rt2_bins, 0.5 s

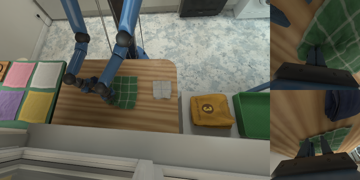R 552 -125 196, 2 47 -88, -100 3 0, 36. L 595 -23 151, 0 0 -100, -62 79 1, 7. Base. Camera 812 276 1028, -31 -14 -94, -8 99 -12

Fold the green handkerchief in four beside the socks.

0 128 128 128 128 128 128 156 133 123 128 127 128 128 170 128 128 128
